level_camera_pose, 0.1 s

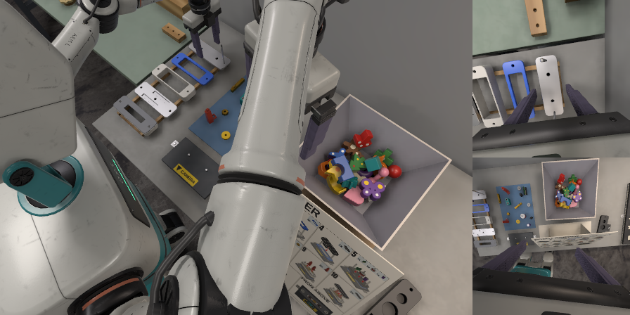R 45 445 274, 0 100 0, 56 0 -83, 128. L -159 848 847, 0 100 0, 68 0 73, 76. Base. Camera 900, -6 90 42, 100 7 0
R511611318500600500556500417128 L460712462500600500568500573076 B500500500

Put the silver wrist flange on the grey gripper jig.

L460717461500600500568500573076
